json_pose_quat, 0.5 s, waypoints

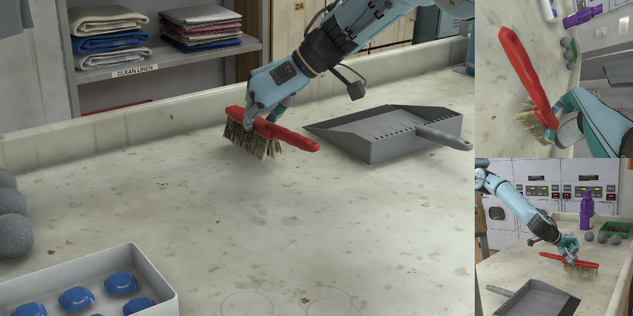R 777 552 899, 39 39 -83, -71 71 0, 18, tips 16 24 124, 16 69 125, 6 45 63, -10 42 56, -22 41 51. Camera -305 320 1364, 87 22 -44, 24 -97 -2
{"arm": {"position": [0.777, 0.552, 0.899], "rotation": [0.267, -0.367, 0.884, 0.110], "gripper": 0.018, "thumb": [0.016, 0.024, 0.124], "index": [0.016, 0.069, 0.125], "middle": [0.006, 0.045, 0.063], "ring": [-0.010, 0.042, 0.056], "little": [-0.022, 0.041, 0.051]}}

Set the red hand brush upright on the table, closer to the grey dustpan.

{"arm": {"position": [0.783, 0.553, 0.879], "rotation": [0.270, -0.366, 0.884, 0.111], "gripper": 0.003, "thumb": [0.016, 0.042, 0.119], "index": [0.018, 0.050, 0.120], "ring": [-0.011, 0.042, 0.056], "little": [-0.021, 0.040, 0.051]}}
